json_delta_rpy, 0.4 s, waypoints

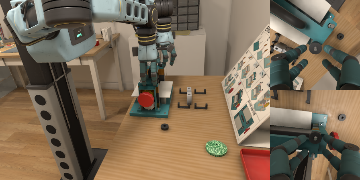R 401 -90 943, 0 0 -100, 12 -99 0, 34, tips 19 -25 131, 19 25 131, -19 25 131, -19 -24 131. L 436 90 943, 0 0 -100, -54 84 0, 34, tips 19 25 131, 19 -25 131, -19 -24 131, -19 24 131. Base. Camera 546 -757 1257, -26 85 -46, 96 24 -10

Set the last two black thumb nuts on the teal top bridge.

{"right": {"position": {"x": 3.1, "y": -6.7, "z": 27.7}, "rotation": {"roll": 0.0, "pitch": 0.0, "yaw": 4.5}, "grip": 0.33, "thumb": {"thumb_x": 0.0, "thumb_y": -2.0, "thumb_z": 0.0}, "index": {"index_x": 0.0, "index_y": 2.0, "index_z": 0.0}, "middle": {"middle_x": 0.0, "middle_y": 3.0, "middle_z": 0.0}, "ring": {"ring_x": 0.0, "ring_y": -3.0, "ring_z": 0.0}}, "left": {"position": {"x": -13.0, "y": 13.0, "z": 39.3}, "rotation": {"roll": -0.1, "pitch": 0.0, "yaw": 19.3}, "grip": 0.35, "thumb": {"thumb_x": 0.0, "thumb_y": 2.0, "thumb_z": 0.0}, "index": {"index_x": 0.0, "index_y": -3.0, "index_z": 0.0}, "middle": {"middle_x": 0.0, "middle_y": -3.0, "middle_z": 0.0}, "ring": {"ring_x": 0.0, "ring_y": 3.0, "ring_z": 0.0}}, "base": {"forward": 0.1, "left": 0.1, "turn_left": 0.0}}
